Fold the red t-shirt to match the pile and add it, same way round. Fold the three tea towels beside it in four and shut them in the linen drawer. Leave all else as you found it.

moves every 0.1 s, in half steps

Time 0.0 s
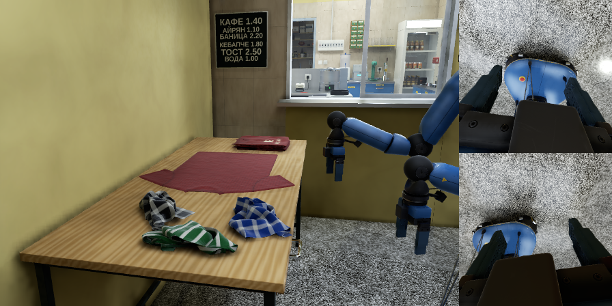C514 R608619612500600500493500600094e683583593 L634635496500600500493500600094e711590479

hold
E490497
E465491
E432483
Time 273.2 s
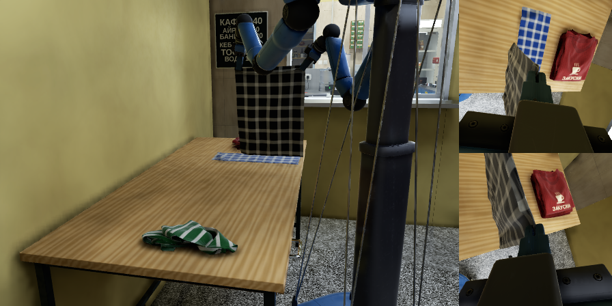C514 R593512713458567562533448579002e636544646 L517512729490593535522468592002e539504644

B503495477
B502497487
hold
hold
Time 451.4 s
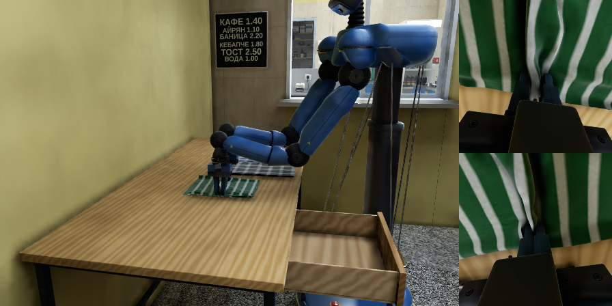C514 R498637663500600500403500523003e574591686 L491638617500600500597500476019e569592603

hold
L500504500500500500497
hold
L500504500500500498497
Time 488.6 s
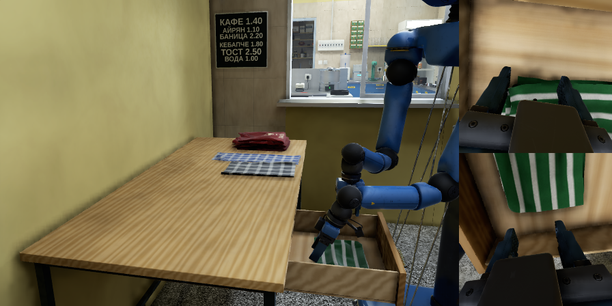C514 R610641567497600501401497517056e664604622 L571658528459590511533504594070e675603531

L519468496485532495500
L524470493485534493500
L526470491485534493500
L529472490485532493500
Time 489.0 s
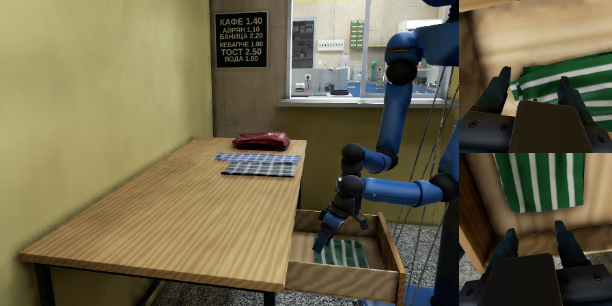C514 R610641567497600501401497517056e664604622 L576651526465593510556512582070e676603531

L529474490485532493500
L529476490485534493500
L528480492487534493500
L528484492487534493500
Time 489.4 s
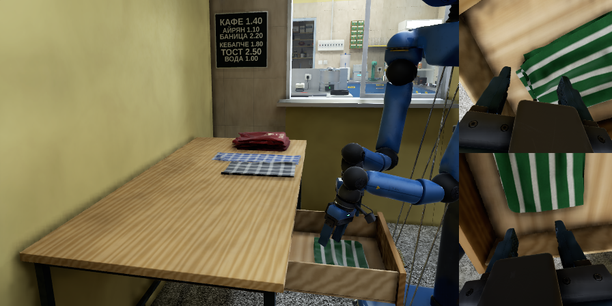C514 R610641567497600501401497517056e664604622 L583646524472596508575517564070e677603531

L528486492489534494500
L526486493491534492500
L524486493492536490500
L524488493492536490500
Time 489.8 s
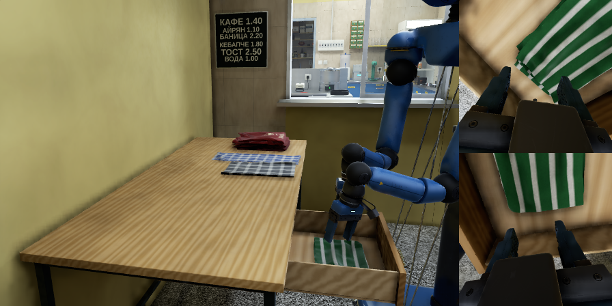C514 R610641567497600501401497517056e664604622 L589643522480598507590516540070e678603530

L526490493491534492500
L526490493491534492500
L526492491492536490500
L524492493492534490500
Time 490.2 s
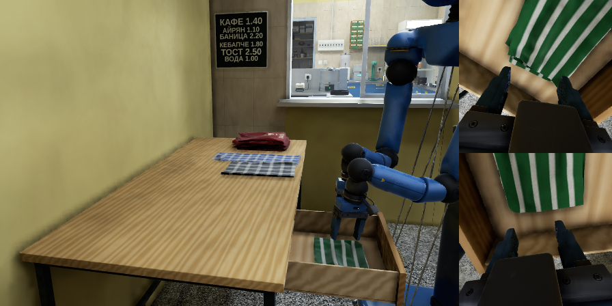C514 R610641567497600501401497517056e664604622 L594641520488599505599511513070e678603530

L522496494491530492500
L517498495493524494500
L513500497497516495500
hold
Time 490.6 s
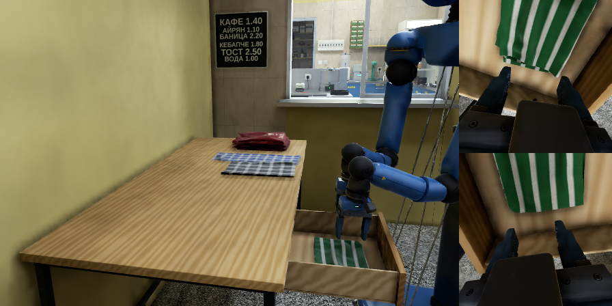C514 R610641567497600501401497517056e664604622 L598641519493600502600507494070e678604530

hold
hold
R493490513499496504518 L498492510500498502504
R486480528496492507500 L494482521499494504500
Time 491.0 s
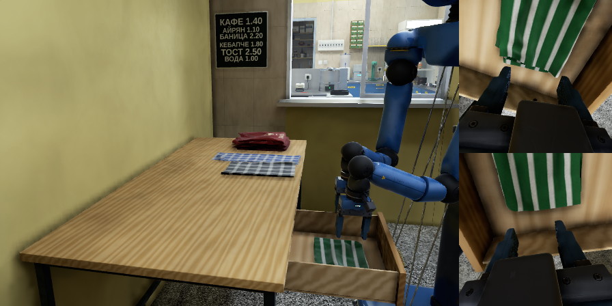C514 R609639568495600500401495514056e665604623 L598639520493600502600507494070e678604530

R473468550494488511500 L488470540501490506500
R462460568493482513500 L482462556503486507500
R450462575495478513500 L480462567503484507500
R441470576497478514500 L477468571501484506500
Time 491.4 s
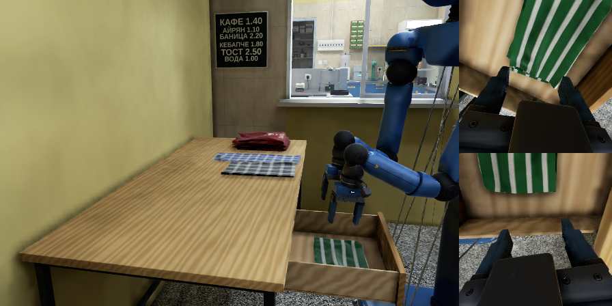C514 R599632583486599494401486501074e667605629 L594632533487599502599513505074e676603533

R436476574500480508500 L476474575502486502500
R430480573504480503500 L476478577504486501500
R425484568505482503500 L476484577504488501500
R426490560505484503500 L479488573504488499500
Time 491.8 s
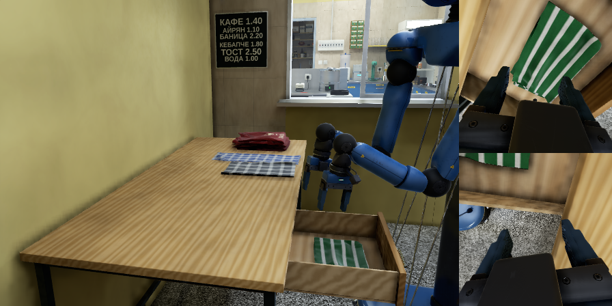C514 R584628599484599494402483486074e661604631 L589628550486599502598513516074e671601538

R444494546504486501500 L484492556
R463496529502492500500 L488496536502496500500
R483498511502496502500 L494498517
L499498504
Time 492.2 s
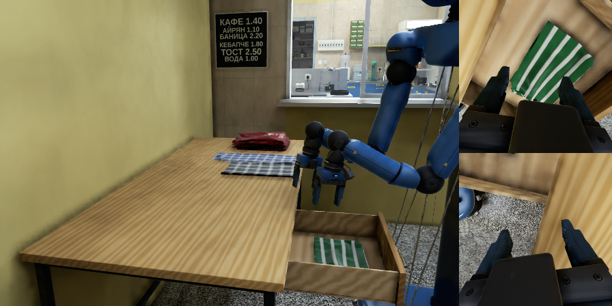C514 R577627604484598494404483480074e655603631 L587627557487599502597513519074e667600541

hold
R502500500
hold
B500493495
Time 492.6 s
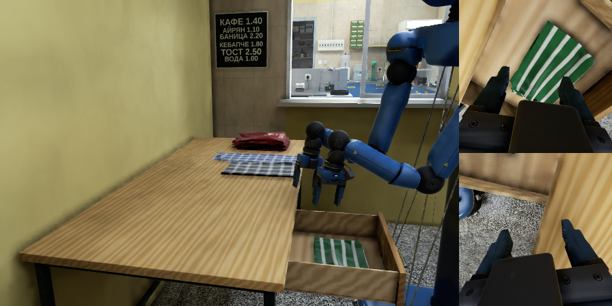C514 R577627605483598494404483480074e655603631 L587627557487599503597513519074e667600541

B500482485
B500468474
B500458466
B500450460
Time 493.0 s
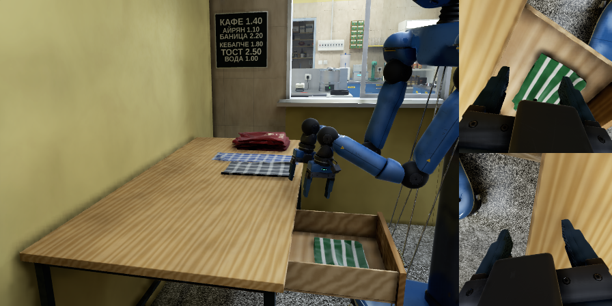C514 R576627630483598496402483489074e656603647 L582627582487599504599513510074e661600556

B500446456
B500446455
L502498498500498500500 B499449458
B499455463
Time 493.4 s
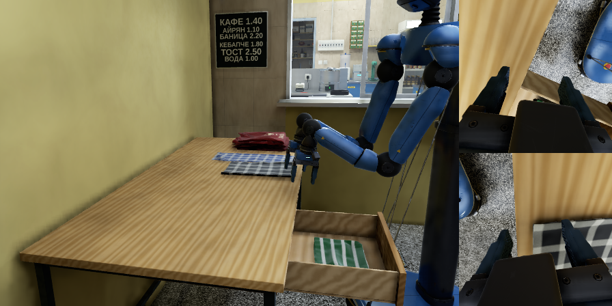C514 R578627672483598498402483502074e660603678 L578627624488599505599512498074e653600587

B500464470
B500475478
B500488489
B502497496
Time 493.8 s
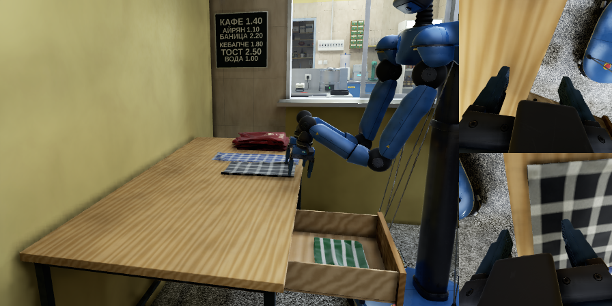C514 R581627689482598498402483507074e664603693 L578627641488599505599513492074e651599603

B507499497
B513496494
B518493491
B524490488
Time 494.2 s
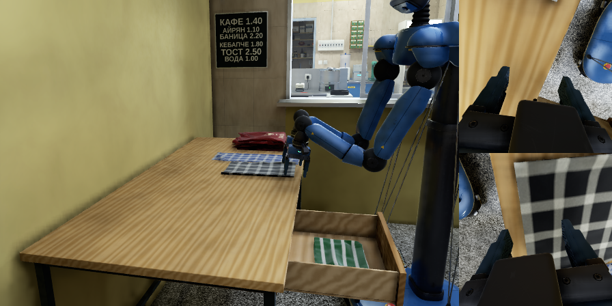C514 R577627693482598500402482509074e660603695 L572627645488599507599513490074e645600605

B528488485
B531487484
B533487483
R500498498 B535487482
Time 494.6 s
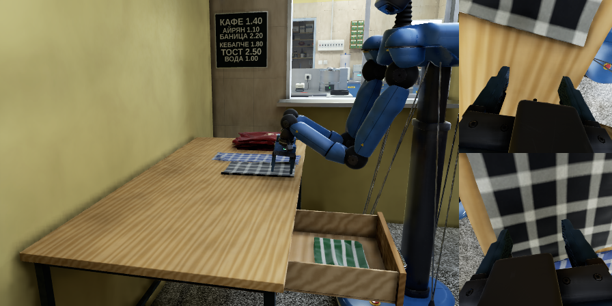C514 R566627706482598500403483514074e650603704 L559627659488599507598513485074e631600615

L500500500 B535487482
B534487482
B532488483
B528489485
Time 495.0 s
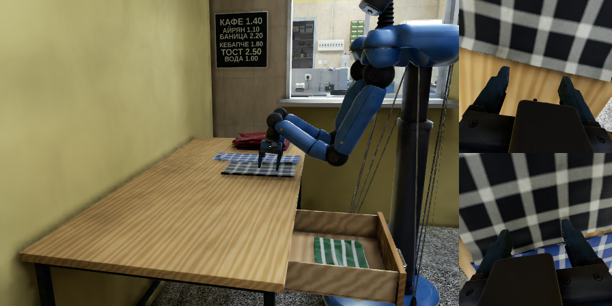C514 R555627721483598501403483520074e639603714 L546627674489599507597512480074e615600626

B524491487
B520493489
B515495492
B509496495
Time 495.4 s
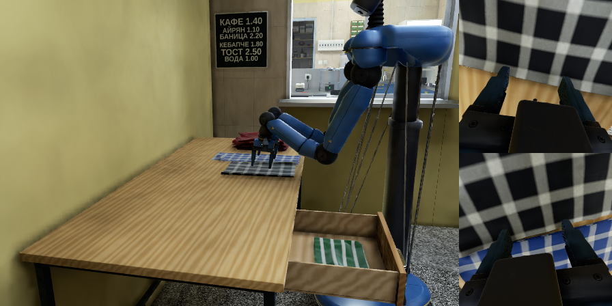C514 R550627729483598502404483522074e633603720 L539627682489599508597512477074e606599634

hold
hold
hold
hold
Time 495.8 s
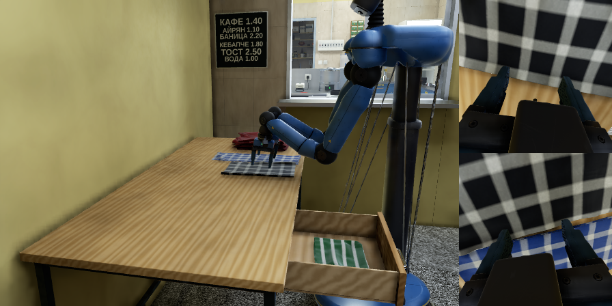C514 R550627729482598502404483523074e632603721 L539627682489599508596513477074e605600634

hold
hold
hold
hold
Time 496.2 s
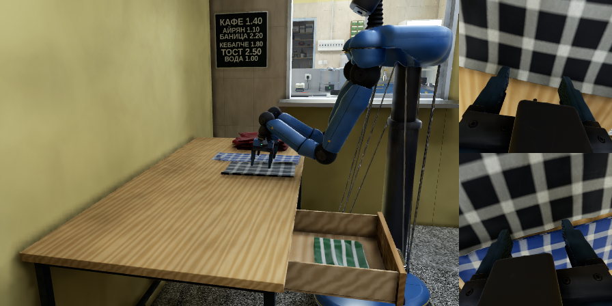C514 R550627730483598502404483523074e632603721 L539627683489599508596513477074e605600634

hold
R496504499500500498497 L498506500500500498497
R490514500501500494500 L492514502497500497500
R482524502499498488500 L486522503494498491500
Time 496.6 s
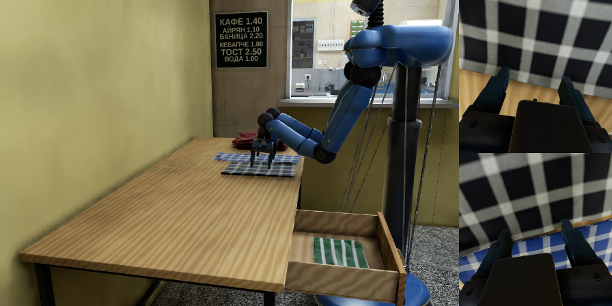C514 R548629730486599502404486522071e631602721 L538629683491599506597510477074e604599635

R478530503498496482500 L484530502491496488500
R482530502497498480500 L486530501491496488500
R490528500498498484500 L492528502493498489500
R496524501500498490500 L496524501497500495500
